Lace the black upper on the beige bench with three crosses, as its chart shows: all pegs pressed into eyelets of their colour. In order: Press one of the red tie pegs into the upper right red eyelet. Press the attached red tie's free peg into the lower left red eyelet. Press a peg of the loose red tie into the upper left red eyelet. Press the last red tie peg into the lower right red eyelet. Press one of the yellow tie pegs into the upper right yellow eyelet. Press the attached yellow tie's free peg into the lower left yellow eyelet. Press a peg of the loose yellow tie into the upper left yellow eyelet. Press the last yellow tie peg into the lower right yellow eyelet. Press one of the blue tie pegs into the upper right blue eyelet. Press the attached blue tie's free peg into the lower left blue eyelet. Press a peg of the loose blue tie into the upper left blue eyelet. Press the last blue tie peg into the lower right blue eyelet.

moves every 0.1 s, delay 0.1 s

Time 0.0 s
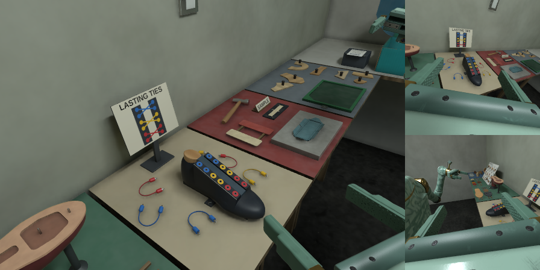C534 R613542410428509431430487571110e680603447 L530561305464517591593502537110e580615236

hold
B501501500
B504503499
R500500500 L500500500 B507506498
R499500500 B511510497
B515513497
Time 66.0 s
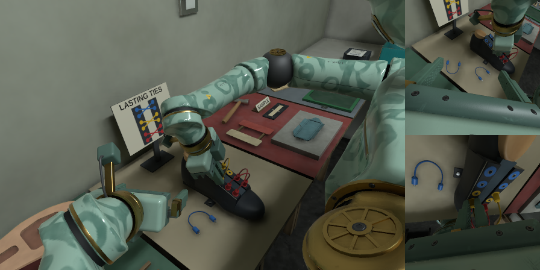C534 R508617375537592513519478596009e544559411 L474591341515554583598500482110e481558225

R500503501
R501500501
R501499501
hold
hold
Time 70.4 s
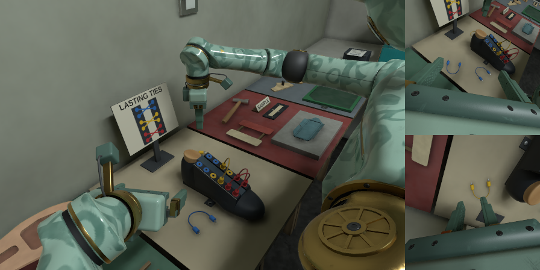C534 R496612431500600499494499400031e566567437 L474591341515554583598500482110e481558225

R500539500500501500500
R500537500
R500529500
R500520500
R501510500
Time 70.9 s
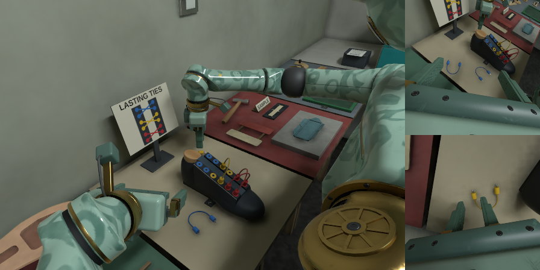C534 R495629431501600499493499400031e567578435 L474591341515554583598500482110e481558225

R501503500
hold
hold
R502506498501500501494
R503512496
R503514497
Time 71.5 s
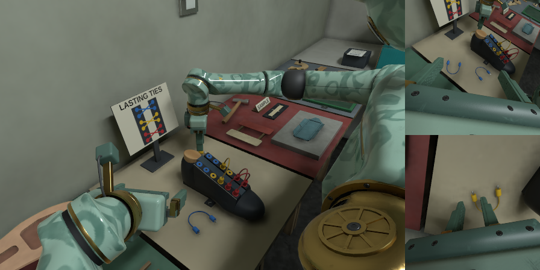C534 R496632431500600500493500400031e567580435 L474591341515554583598500482110e481558225

R501511498
R501507499
R501503499500499500474
hold
hold
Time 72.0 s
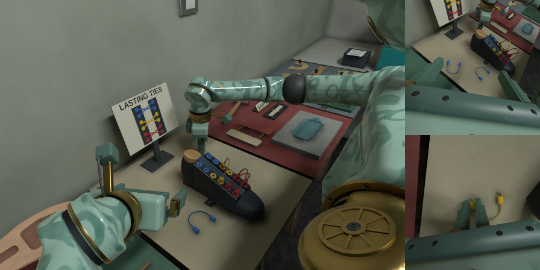C534 R496638430500600500493500400009e568583435 L474591341515554583598500482110e481558225

R500500500
R500499500
R500495500500498500500
R501488500500494500500
R501477500500488500500
R501469499501483500500
R500469499501476500500
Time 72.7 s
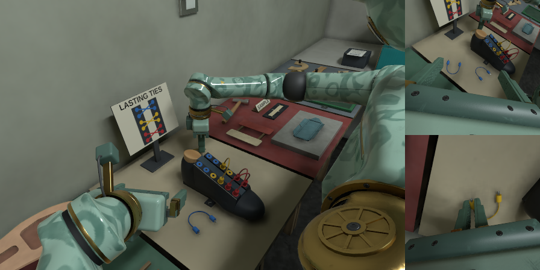C534 R496633430500600500502500400009e568580436 L474591341515554583598500482110e481558225

R499474499500470500500
R498482498500466499500
R498488497500466499500
R498491497500466500500
R498492498500465500500
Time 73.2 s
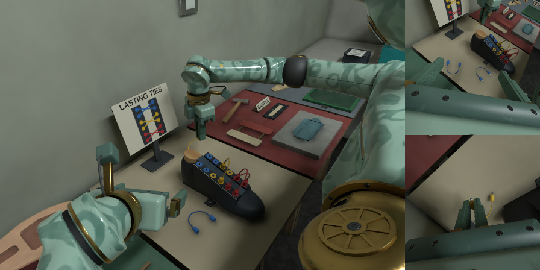C534 R496622429500600501547501412009e567570437 L474591341515554583598500482110e481558225

R499492498500465500500
R498492497500465500500
R498492497500466500500
R498492497500465500500
R498493497500466500500
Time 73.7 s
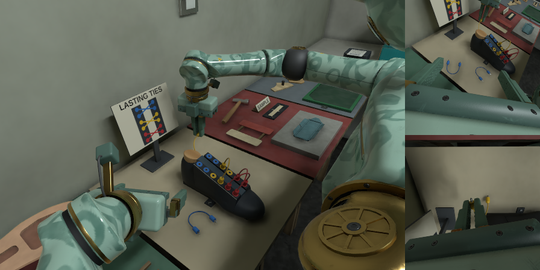C534 R494618428500600500592500461009e566564437 L474591341515554583598500482110e481558225

R498495497500465500500
R498498498500465500500
R498501498501466500500
R498503498501466500500
R498504498500466500500
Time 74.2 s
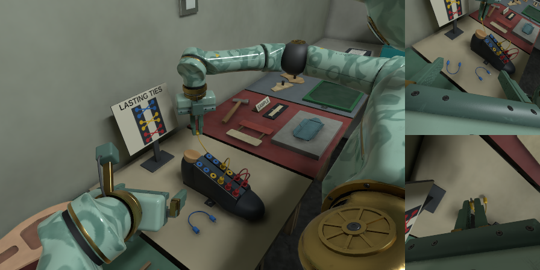C534 R493616427500600500599500517009e564560436 L474591341515554583598500482110e481558225

R498504498500466500500e498502498
R498504497500465500500
R498504497500465500500
R498504498500465500500
R498504498500465500500
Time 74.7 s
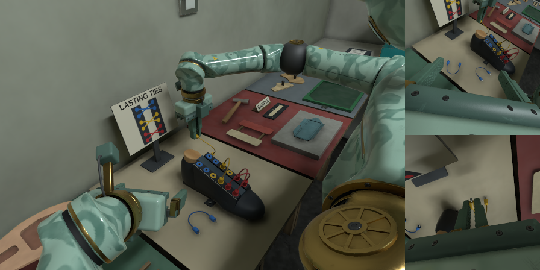C534 R492618426500600501566499575009e563560435 L474591341515554583598500482110e481558225

R499505498500466500500
R500508498500467500500
R501513497500470500500
R505522496500476500500
R508529496500483500500
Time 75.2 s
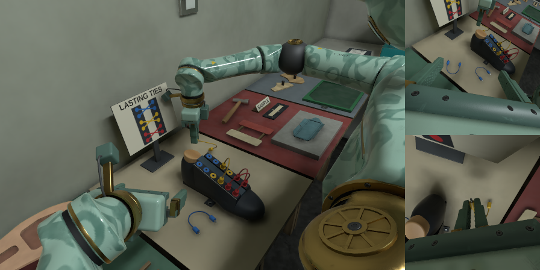C534 R491622425500600501512499599009e562560434 L474591341515554583598500482110e481558225

R509529497500489500500
R507525498500491500500
R505518498
R502511499500498500500
R501505500
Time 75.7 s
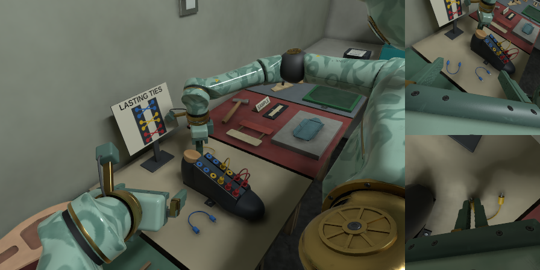C534 R495636423500600501491500600009e564566436 L474591341515554583598500482110e481558225

R500501500500500500519
hold
hold
hold
R501499499500500501500
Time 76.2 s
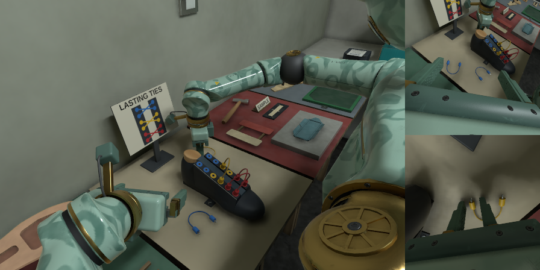C534 R495637423500600501490499600028e564567435 L474591341515554583598500482110e481558225

R501498500500500504500
R501497500499500508500
R502494501499500515500
R502491501498500521500
R503490501497500527500
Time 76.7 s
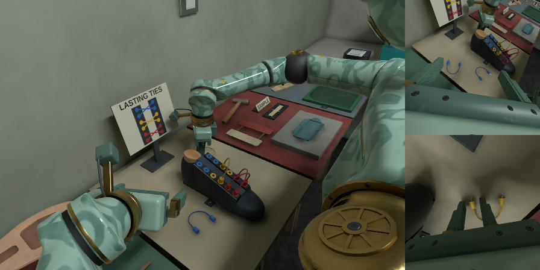C534 R495636423489599500490499600028e570568440 L474591341515554583598500482110e481558225

R503491500496500531500
R502492500496500533500
R502493501496500533500
R502495501497500531500
R503496501497500527500
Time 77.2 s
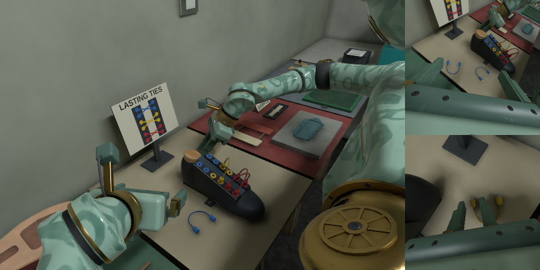C534 R496632423440580495491499600028e597580448 L474591341515554583598500482110e481558225

R502497500498499520500
R501499500499499513500
R500500500500500506500
hold
hold
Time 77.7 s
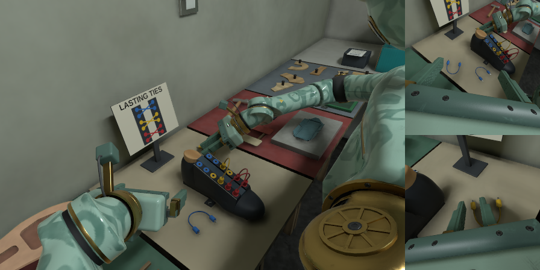C534 R497631423419558492490499599028e610590447 L474591341515554583598500482110e481558225

hold
R500506499499500500495
R498512498
R497514499
R497511499
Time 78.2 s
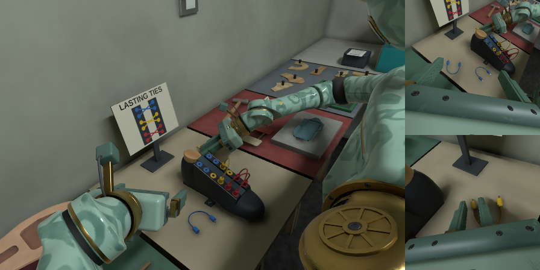C534 R497633423419558492490500600023e610591446 L474591341515554583598500482110e481558225

R498506499
R499503499500500500477
hold
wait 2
R500499500
R501495500499501499500
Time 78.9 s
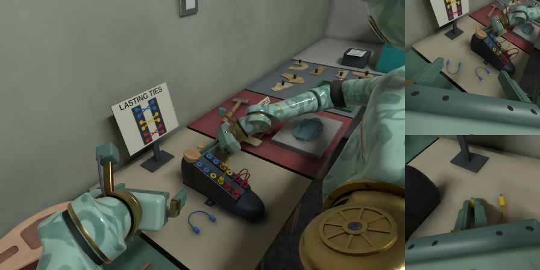C534 R495636423418557492490500600009e609593445 L474591341515554583598500482110e481558225

R501488500499503497500
R501476501499505494500
R502464501499508491500
R503453500498511487500
R504445499497514484500
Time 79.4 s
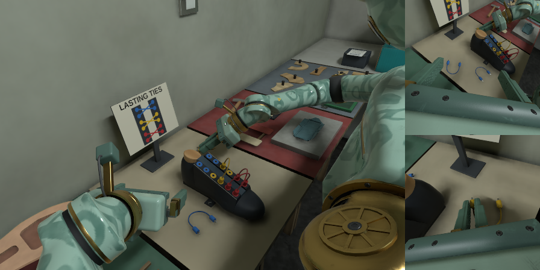C534 R496627423423563497497502600009e607588447 L474591341515554583598500482110e481558225

R507445493494517480500e463452506
R510450485491520478500e458449501
R513461476489522477500
R514470470487523477500
R515476467485523477500
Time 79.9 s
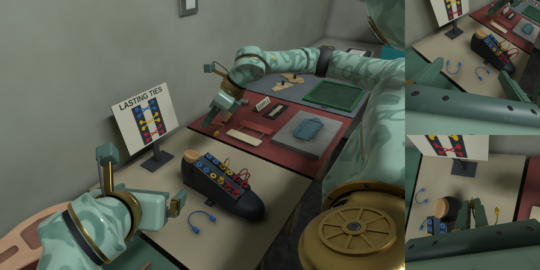C534 R499602418449586507531510595009e589566449 L474591341515554583598500482110e481558225

R515478466484523478500
R515481462483523479500
R515483458481523481500
R515488456480522484500
R515491455479521486500
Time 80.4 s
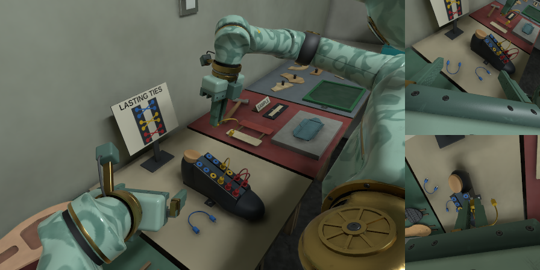C534 R507591400485599493570515569009e573556442 L474591341515554583598500482110e481558225

R512495460480519489500
R508499467484515491500
R502510480489510495500
R496521490494506497500
R491529499
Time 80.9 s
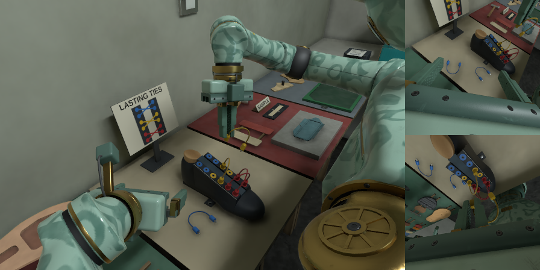C534 R511590382497594467590517540009e567566438 L474591341515554583598500482110e481558225

R489531503
R491526504500500501500
R495518503
R498508503
R500502501500500500500
